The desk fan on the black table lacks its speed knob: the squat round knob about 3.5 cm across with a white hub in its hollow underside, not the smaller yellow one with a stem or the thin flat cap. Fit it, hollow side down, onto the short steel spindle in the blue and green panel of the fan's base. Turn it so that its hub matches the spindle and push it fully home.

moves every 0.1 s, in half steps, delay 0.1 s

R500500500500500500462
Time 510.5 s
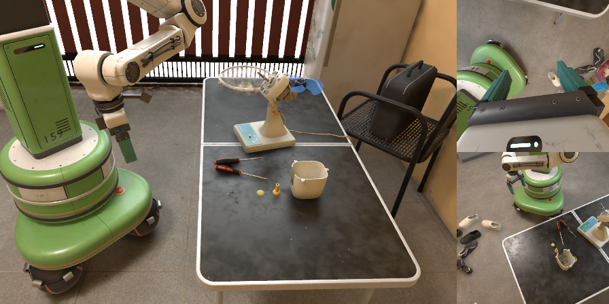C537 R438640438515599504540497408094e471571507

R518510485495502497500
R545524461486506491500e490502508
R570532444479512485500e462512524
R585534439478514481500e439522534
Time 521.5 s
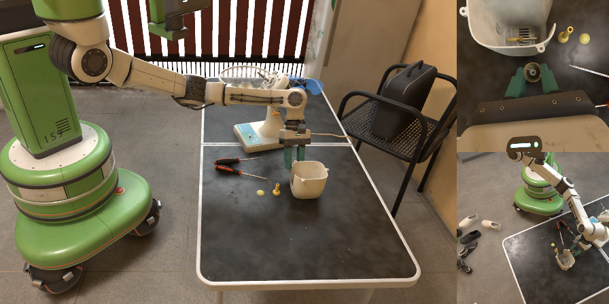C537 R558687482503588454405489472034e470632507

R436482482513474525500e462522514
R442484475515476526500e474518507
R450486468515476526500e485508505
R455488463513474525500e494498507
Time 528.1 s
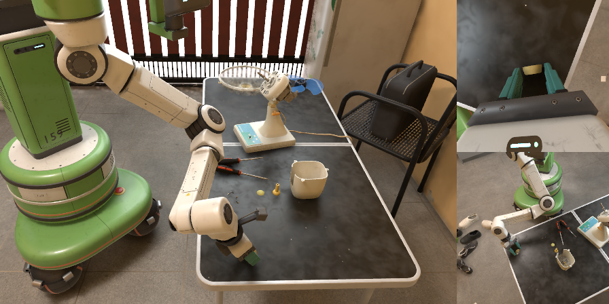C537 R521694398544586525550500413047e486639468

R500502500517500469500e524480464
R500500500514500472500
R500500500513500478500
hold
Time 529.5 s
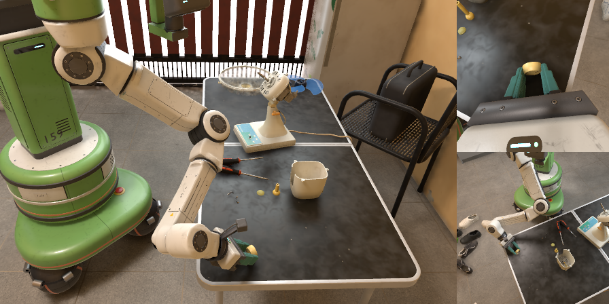C537 R521695398564568536549500413033e490637459

hold
R505492505493498505500
R518480512483492513500
R530476521474486517500
R539482529472482516500
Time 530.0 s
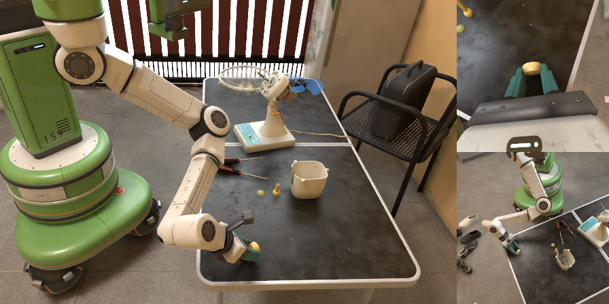C537 R523692399558574533553496415033e490636463

R543488536472482516500
R542490540470482516500
R542490544470482516500
R539490545470482514500
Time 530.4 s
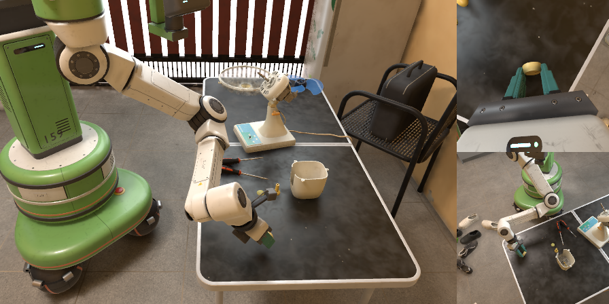C537 R532689407544587522565486426033e488635476

R537492547470480514500
R532492550471478512500
R529490553473478512500
R527490555473478510500
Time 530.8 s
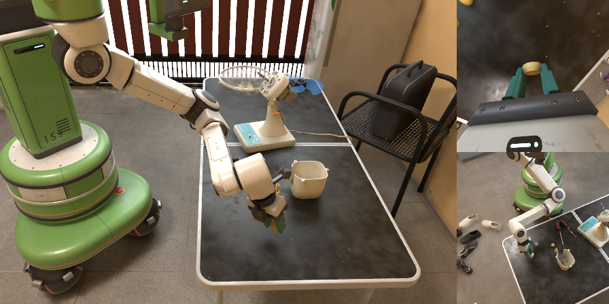C537 R540688418533594508577478441033e482636488

R523490556473478510500
R516488557473476510500
R511486562474474509500
R507486563474474507500
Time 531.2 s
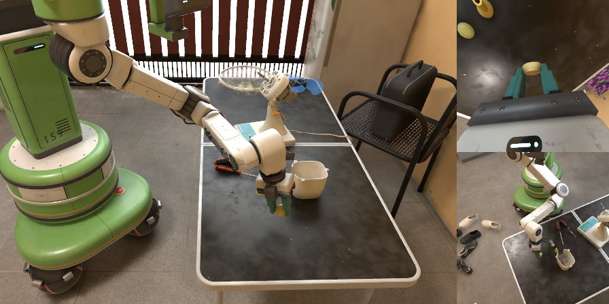C537 R544685430525597493588474460033e474637497

R502486566474474507500
R498484567476472507500
R490482572476470505500
R484482574477470503500
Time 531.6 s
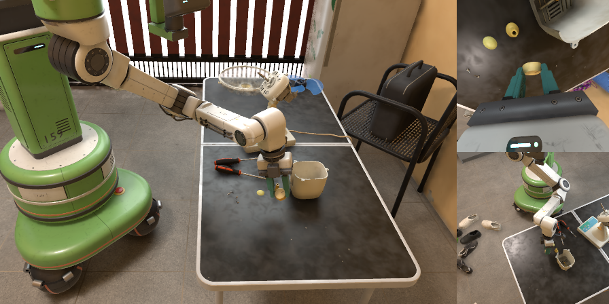C537 R544682445523595480595473484033e464640505

R481480578479468502500
R475482578481468502500e428522519
R470480581481468502500e425524514
R465478584484468500500e422522512
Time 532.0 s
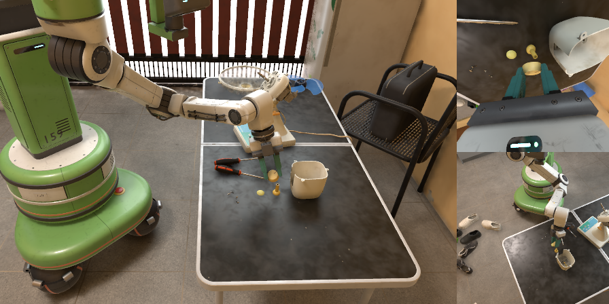C537 R539678462528591471596474511033e449645511

R462480588485466501500e422520510
R459480591486466499500e421520505
R457482593486466499500e422520499
R459482595486464497500
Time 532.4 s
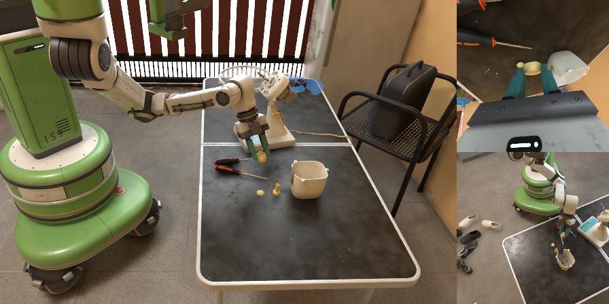C537 R530673484538587469588476541033e427651513

R463486596486464497500
R468492597486466499500
R477496597486466499500
R486502593484466499500e474508490
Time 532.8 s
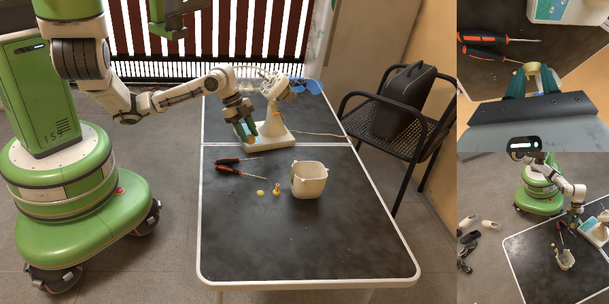C537 R523671505548583471573481565033e415652512

R498510585482468496500
R508518575480470498500
R515522563480474498500
R518524547480478498500
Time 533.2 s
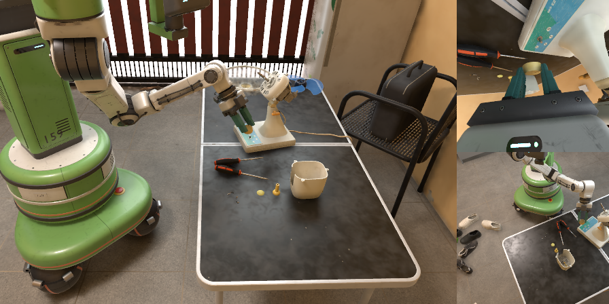C537 R524674520554579471558489580033e414653511

R516522530482480498500
R511518517484484499500
R505516507490490498500
R502516502
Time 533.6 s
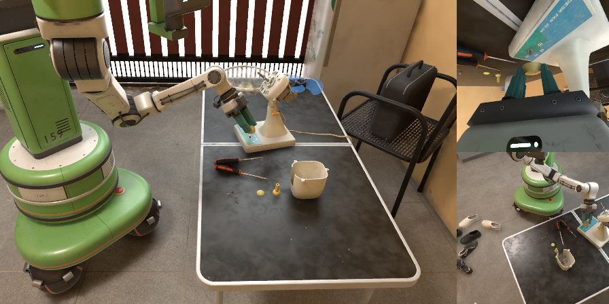C537 R526679526560574468547500588033e415654509

R500514500498498500500
Re504506493
R500502500
hold
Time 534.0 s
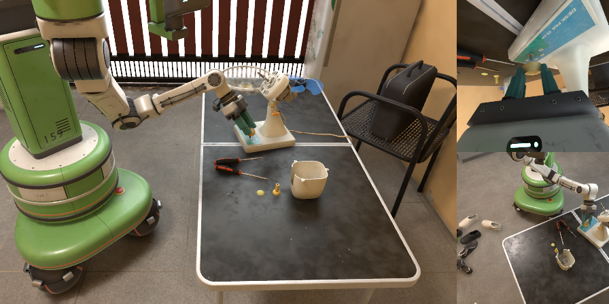C537 R527681526560573468546500589033e415655508

hold
hold
R500504500
R500510502
R500514502
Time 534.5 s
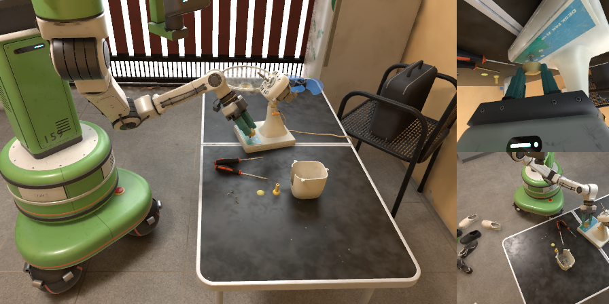C537 R527682526560573468546500589033e415655508

R500512500
R500510500
R500506500
R500504500
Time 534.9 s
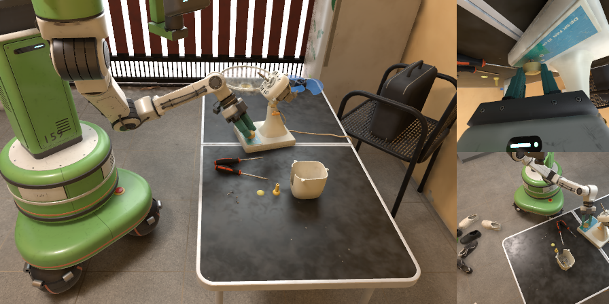C537 R527684526561573468546500589033e415656507

R500506500
hold
hold
R498502500
R498500500
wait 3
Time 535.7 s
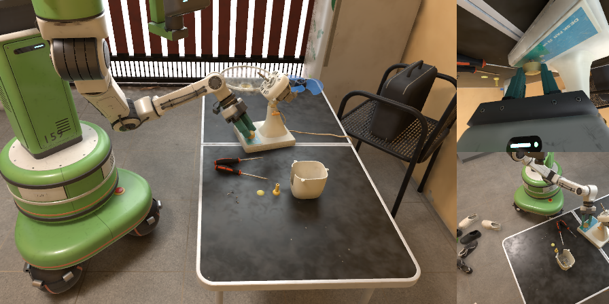C537 R526684526560573468546500589033e415656507

hold
R502500500
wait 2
R500498502
hold
R498500502
R498500500
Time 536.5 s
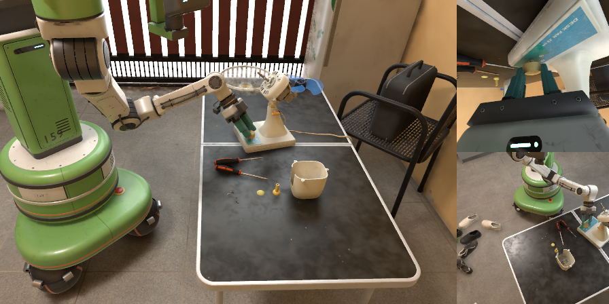C537 R527684526560573468546500589033e415656507

hold
hold
R500500500
hold
R500502500
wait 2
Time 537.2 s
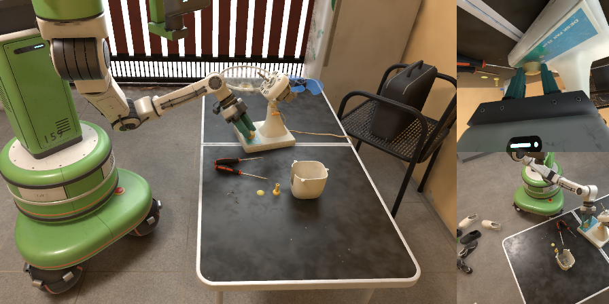C537 R526685526560573468546500589033e415656507

R500500500
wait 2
R500504500
R500510500
R500512500
R500512500
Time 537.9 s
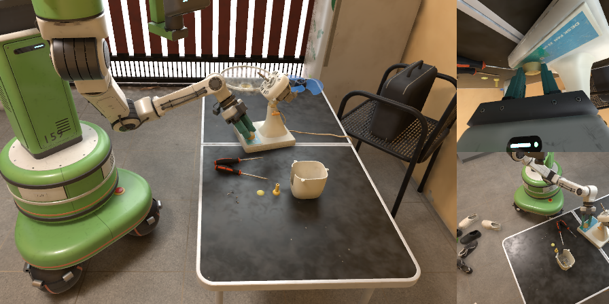C537 R527686526560573468546500589033e415656507

R500512500
R500516500
R500520500
R500522500
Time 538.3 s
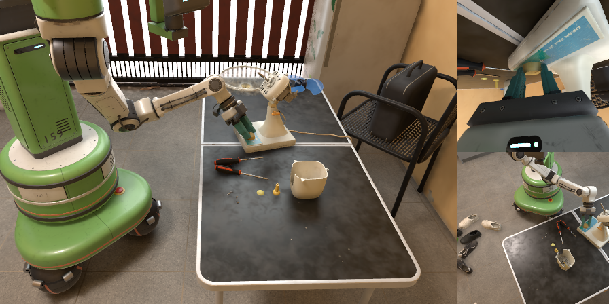C537 R527686526561572468546500589033e415656506

hold
R500522500
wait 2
R500514500e505506495
R500506500e505504497
R500500500
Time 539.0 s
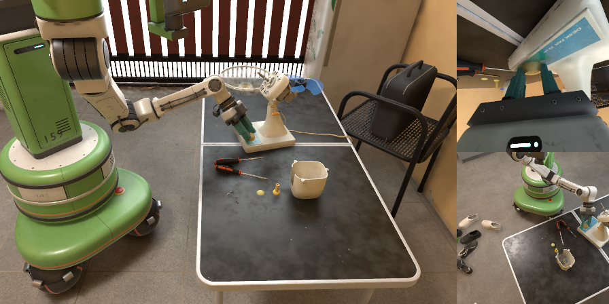C537 R527687526561572468546500589033e415657506

R500498500
R500496500
hold
hold
R500500500
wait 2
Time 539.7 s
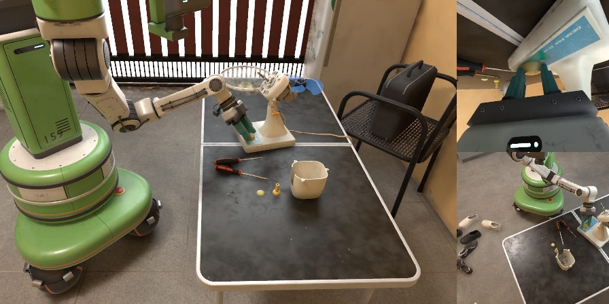C537 R527687526560573468546500589033e415657506

hold
R500500500500500500513
hold
hold
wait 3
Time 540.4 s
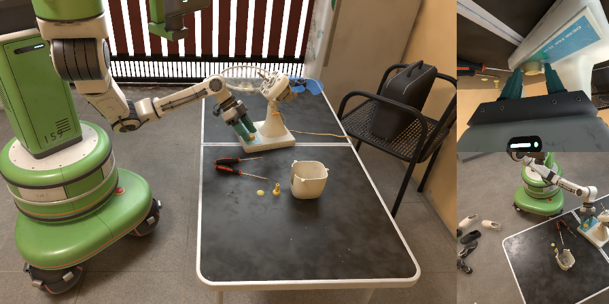C537 R527687526560573468546500589046e415657506

R496492501500500500514
R487476503
R476462507
R463456508
